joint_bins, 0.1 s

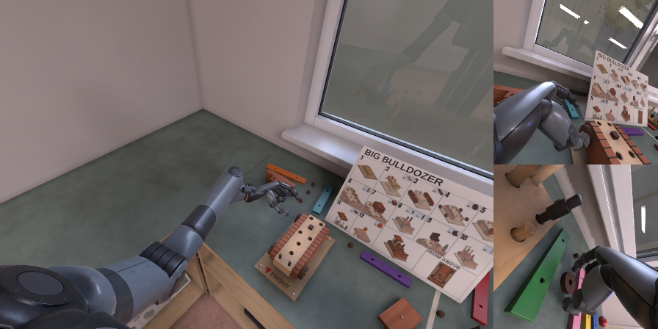R joints 7 58 -32 57 1 -33 59, 481 -707 22, -14 -48 -87, 89 -44 10, 34, tips 17 12 123, 27 81 125, 6 44 75, -13 40 67. L joints 26 12 1 59 86 -59 -20, 642 98 95, -11 -88 -46, -97 20 -15, 35, tips 17 -11 123, 27 -81 125, 6 -44 75, -13 -41 67. Torso joints 766. Base. Head 24 42. Camera 127 34 728, 68 30 -67, 41 -91 0

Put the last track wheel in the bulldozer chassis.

129 128 128 127 128 129 128 79 128 132 128 128 124 128 128 128 128 128 128 128 128 128 128 128 128 128 128 93 128 128 128 128 128 128 128 128 128 128 128 128 128 128 128 128 128 128
